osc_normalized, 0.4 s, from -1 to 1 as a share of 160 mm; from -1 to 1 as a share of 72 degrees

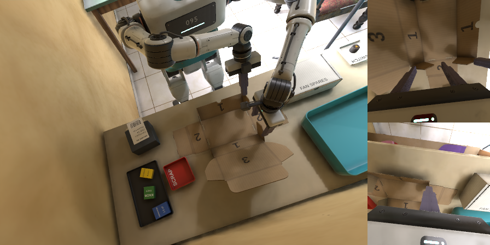R 403 117 79, 39 -3 -92, 8 100 0, 0. L 563 103 82, 2 0 -100, -100 8 -2, 84. Base. Camera 753 -166 846, -39 -2 -92, 35 92 -17

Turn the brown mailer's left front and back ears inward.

[0.054, -0.007, 0.001, -0.003, -0.027, 0.002, 1.00, -0.052, 0.004, 0.011, 0.000, 0.000, 0.000, 0.06, 0.000, 0.000, 0.000]
